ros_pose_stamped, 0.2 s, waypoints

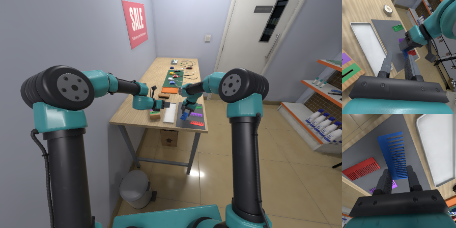R 687 -185 58, 0 21 -98, 52 83 18, 37. L 673 -34 158, 42 -80 -44, -71 -59 39, 32. Camera 53 -8 626, 74 -7 -67, -9 -100 0
right_pose: {position: {x: 0.6868, y: -0.1851, z: 0.0581}, orientation: {x: -0.269, y: -0.957, z: -0.102, w: 0.030}}
right_gripper: {position: 0.0372}
left_pose: {position: {x: 0.6732, y: -0.0338, z: 0.1577}, orientation: {x: 0.804, y: -0.269, z: 0.382, w: 0.368}}
left_gripper: {position: 0.0318}

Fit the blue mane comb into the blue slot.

right_pose: {position: {x: 0.6857, y: -0.1862, z: 0.0606}, orientation: {x: -0.330, y: -0.932, z: -0.147, w: 0.040}}
right_gripper: {position: 0.0006}
left_pose: {position: {x: 0.6667, y: -0.0387, z: 0.1544}, orientation: {x: 0.807, y: -0.245, z: 0.384, w: 0.376}}
